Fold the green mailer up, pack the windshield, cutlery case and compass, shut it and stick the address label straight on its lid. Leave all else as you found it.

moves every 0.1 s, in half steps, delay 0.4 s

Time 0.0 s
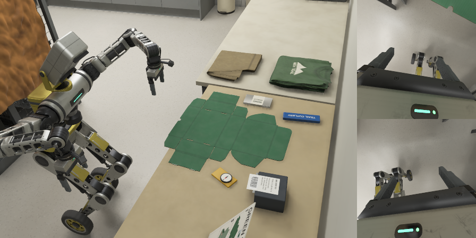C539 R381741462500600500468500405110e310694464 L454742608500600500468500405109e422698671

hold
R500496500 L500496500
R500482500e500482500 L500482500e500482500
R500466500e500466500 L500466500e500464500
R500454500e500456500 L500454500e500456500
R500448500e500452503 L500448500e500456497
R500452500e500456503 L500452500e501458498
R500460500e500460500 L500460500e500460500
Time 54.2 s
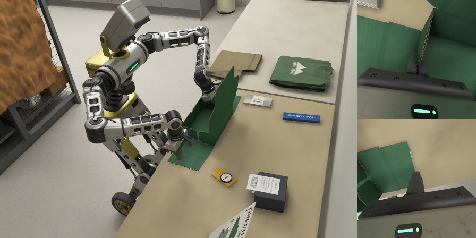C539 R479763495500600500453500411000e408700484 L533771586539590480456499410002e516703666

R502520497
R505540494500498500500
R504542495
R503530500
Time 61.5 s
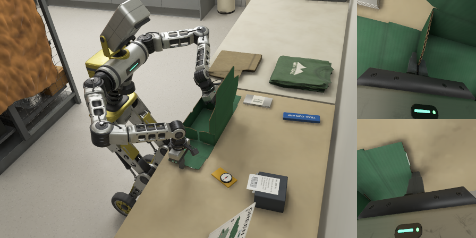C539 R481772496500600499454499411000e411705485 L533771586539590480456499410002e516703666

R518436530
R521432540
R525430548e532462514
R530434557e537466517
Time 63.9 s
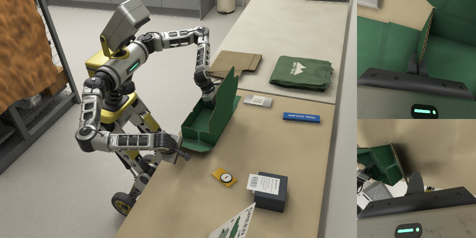C539 R481758497526581553463559428000e396710483 L533771586539590480456499410002e516703666

R515530521511500495500
R527558542520500490500e514548508
R533556556519500491500
R534532565511500495500
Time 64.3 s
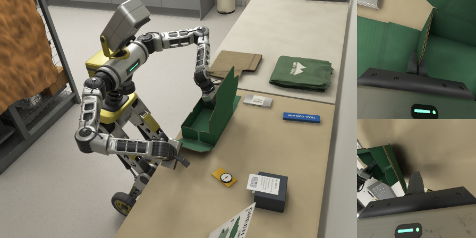C539 R481759497527580554464560429000e396709483 L533771586539590480456499410002e516703666

R534506562
R527488552497500500526
R520470534489500505500
R514458525484500508537
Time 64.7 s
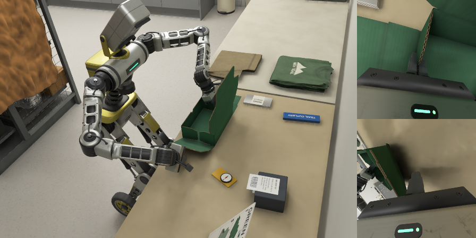C539 R486768504531572562467569436000e399716484 L533771586539590480456499410002e516703666

R511456518481500509500
R510464517483500510500
R516470526490500507500
R524474542496500502500
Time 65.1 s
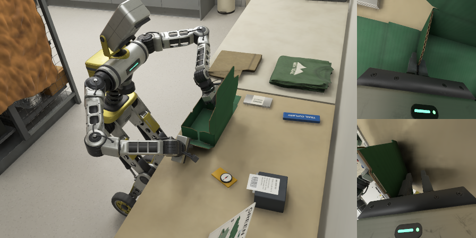C539 R491766515530574561467568434026e403717485 L533771586539590480456499410002e516703666

R528482553
R531490560
R531500560499500502500
R531504560495500504500
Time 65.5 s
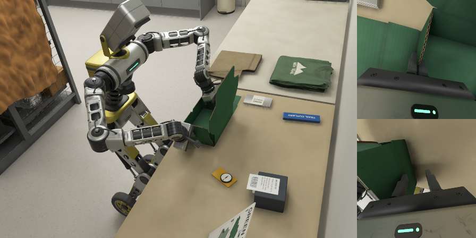C539 R494757521525582551463557427046e410711485 L533771586539590479456498410002e516703667

R524514552482498511500e555482520
R513524529466498520500e561464525
R506530509455500524500e568462532
R502534501450500525500
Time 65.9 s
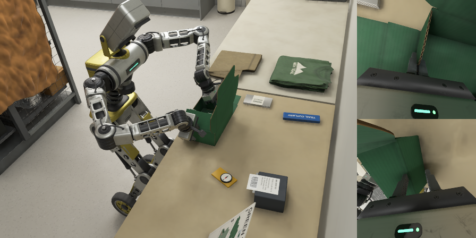C539 R500754532525583549462555426045e418710488 L533771587539590480457498410002e516703667

R502536497449502520500
R503546492449502512500
R505548486452502497500
R512534484456500483497
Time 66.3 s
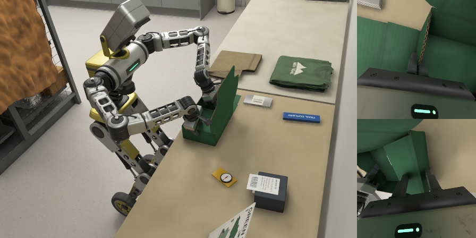C539 R503758538513596526457529415047e432702495 L533771587539590480457499410002e516703667

R511526481460498476500
R510522480466496475500
R505514479475496480500
R504508481486496482484
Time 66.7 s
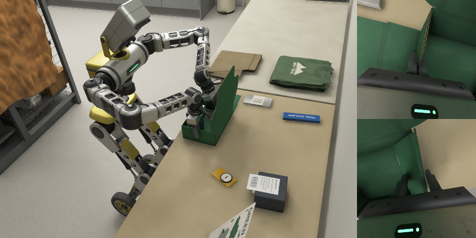C539 R504765537511599490455496411047e440699501 L533771587539590480457499410002e516703667

R502504484497498488500
R499506487503500492490
R500506490509502494490
R500504493511502495490
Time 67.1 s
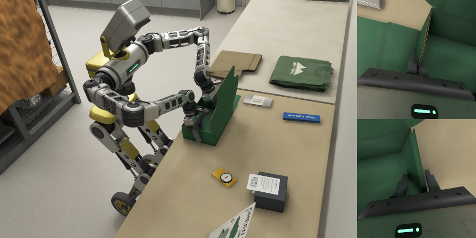C539 R505768534528591470456485412036e439699500 L533771586539590480457499410002e516703666

R500510493511502495490
R501516496510502497494
R499522494506502499500
R500530493
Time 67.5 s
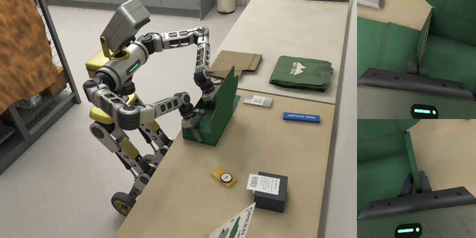C539 R505768532535590475455493411013e435700497 L533771586539590481457499410002e516703666

R500536493
R500540493499502502506
R499544494
R499544494
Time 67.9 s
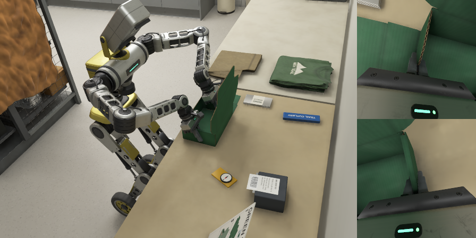C539 R505768532538590481456500410009e433701495 L533771586539590481457499410002e516703666

R503530492500502500500
R503534492
R503536492
hold
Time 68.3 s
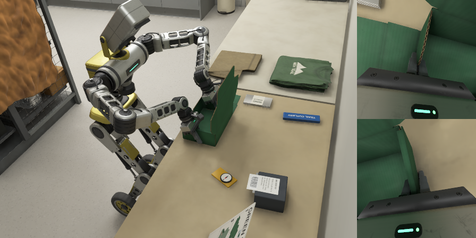C539 R505771532538591481456500410015e433702495 L533771586539590481457499410002e516703666

hold
hold
L504504498500500500500
hold
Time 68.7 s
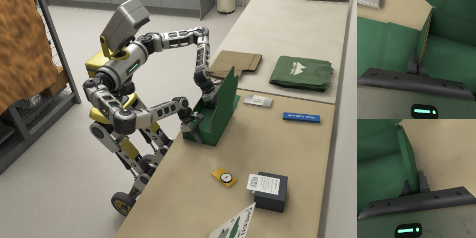C539 R505771532537591482456501410015e433702495 L533771586539590481457499410002e516703666

hold
hold
hold
hold
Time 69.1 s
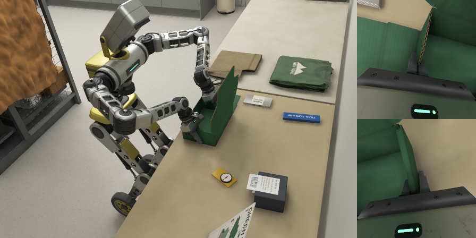C539 R505771532537591482456501410015e433702495 L533771586539590481457499410002e516703666

hold
hold
R504534491497502498492 L502504497500500500524
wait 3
R504536491498502499497 L503504500
R504528491 L497492500
R504518491 L489476505
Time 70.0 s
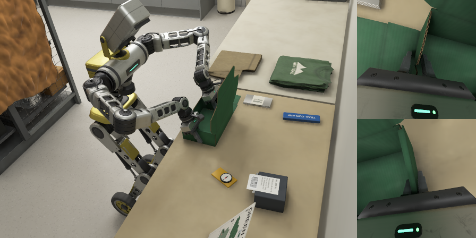C539 R505771532537591482456500410009e433702495 L533771586539590481457499410026e516703666

R503516492 L484446505502500504500
R503514492 L481420509506500512500
L489412519510500517500
L498420533512502521500
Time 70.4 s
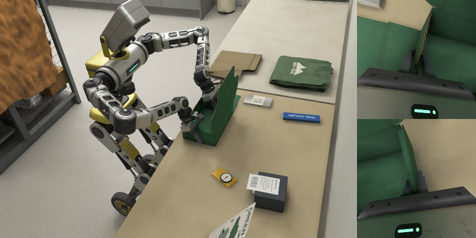C539 R505771532537591482456500410009e433702495 L532771586539590481457499410026e516703666

L516450553511502523500
L534486572511502523474
L547510581512502524500
L549518583512500524500
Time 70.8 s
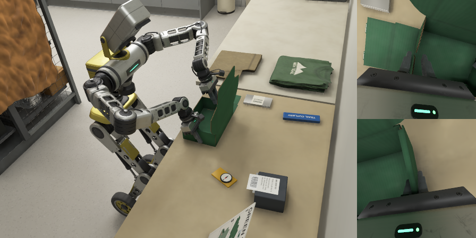C539 R505771532537591482456500410009e433702495 L529755589533593484457500410026e515695669

L549522583511500523500
L548526580512502521500
L545538575508502516500e492508521
L536554566504500508500e491512523
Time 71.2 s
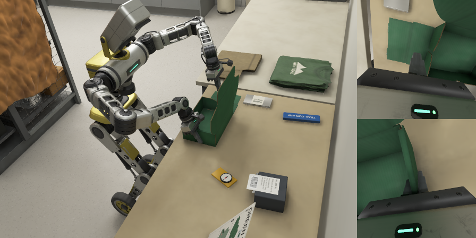C539 R505771532537591482456500410009e433702495 L536750606514599493456500410000e512695681

L525558543e492522521
L511556518e499520504
L504536505e500512503
L502514501
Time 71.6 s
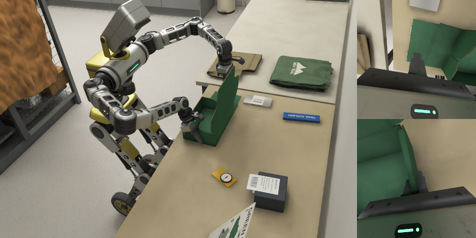C539 R505771532537591482456500410009e433702495 L545757623500600499455499411000e510698687

hold
hold
hold
hold
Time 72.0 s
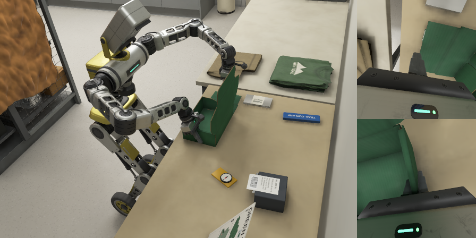C539 R505771532537591482455500410009e433701495 L548765627500600499455499411000e509701688

hold
L502502497
hold
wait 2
L506520502502500501500
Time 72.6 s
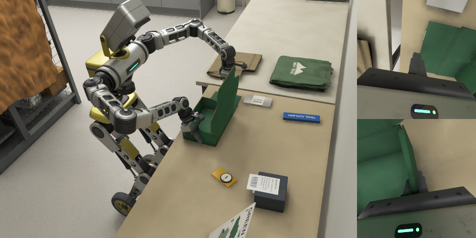C539 R505771532537591482455500410009e433701495 L548766627500600499455499411000e510701688

L510538503
L508540503
L503530500
L499516492
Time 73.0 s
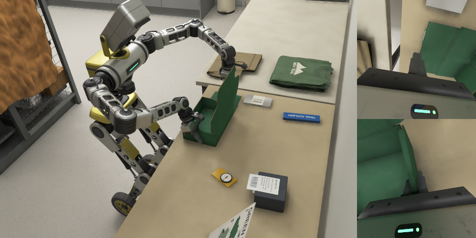C539 R505771532537591482455500410009e433701495 L548767627500600500455500411000e510701687

L495506486
L493504482500500500500
L493504482
L494498488
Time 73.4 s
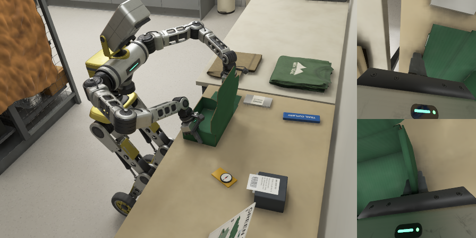C539 R505771532537591482455500410009e433701495 L549773628500600500455500411000e510703686

L494492488
L497480488
L497470488
L493460485
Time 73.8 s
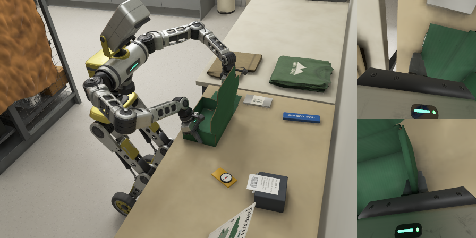C539 R505771531537591482456500410009e433701495 L548773626500600501456501410000e511704685

L490450480
L487440473
L485436467
L479432457
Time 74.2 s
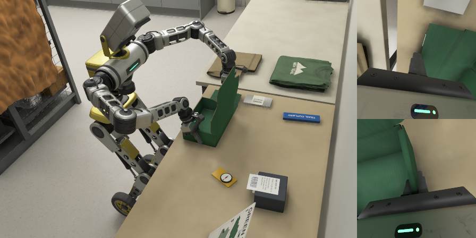C539 R505771531537591481455500410009e433701495 L548767625500600501456501410000e511702685

L475430450
L472434440e509466464
L468442432
L462452423
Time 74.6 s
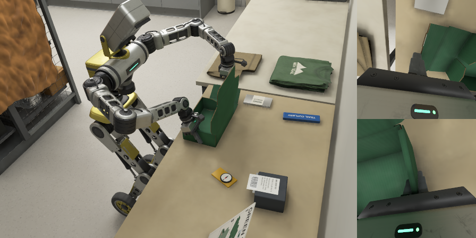C539 R505771531537591481455500410009e433701495 L545754619500600501456501410000e512697682

L460462419
L460476416
L464490427497500500500
L495496484488500506500
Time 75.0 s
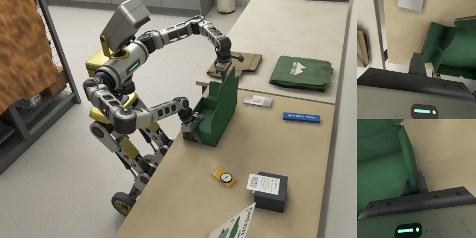C539 R505771531537591481455500410009e433701495 L538741605500600500456500410000e514691672

L525498548479500512500
L543504581472500514500
L543514583472500514500e477524597
L541526579469500515500
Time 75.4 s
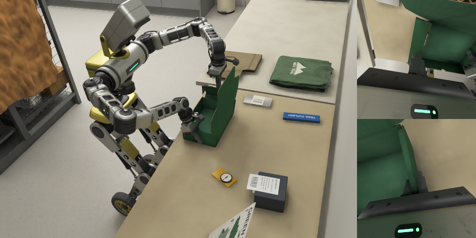C539 R505771531537591482455500410009e433701495 L532737592499600497455497411000e515689664

L539538575468500516500
L537552569468500516500
L534562559468500516500
L524572545467500515500
